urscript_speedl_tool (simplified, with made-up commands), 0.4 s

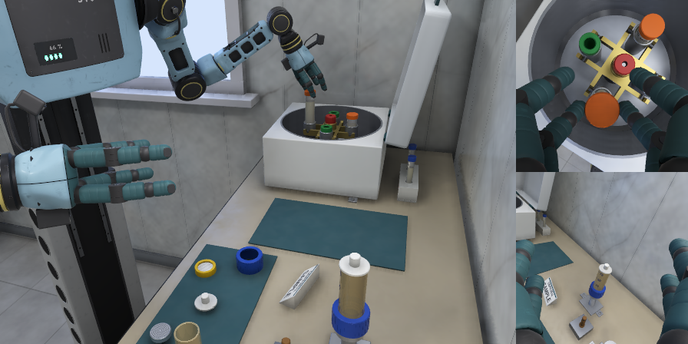R -136 202 427, 91 10 41, 42 -29 -86, 112, tips 19 -66 131, 19 66 131, -19 66 131, -19 -66 131. L 152 336 1203, 46 88 11, 24 0 -97, 46, tips 19 31 131, 19 -31 132, -19 -22 134, -19 23 134. Base. Camera 602, -2 45 89, 100 5 0

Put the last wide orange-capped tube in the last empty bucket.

right: speedl(in_tool([0.000, 0.000, 0.000, 0.00, 0.00, 0.00]), a=5)
right: rq_move(0)
right: set_thumb([0.000, 0.000, 0.000])
right: set_index([0.000, 0.000, 0.000])
right: set_middle([0.000, 0.000, 0.000])
right: set_ring([0.000, 0.000, 0.000])
left: speedl(in_tool([-0.059, 0.000, 0.106, 0.00, 0.00, 0.00]), a=5)
left: rq_move(151)
left: set_thumb([0.000, 0.000, 0.000])
left: set_index([0.000, 0.000, 0.000])
left: set_middle([0.000, 0.000, 0.000])
left: set_ring([0.000, 0.000, 0.000])
set_base([0.000, 0.000, 0.000])
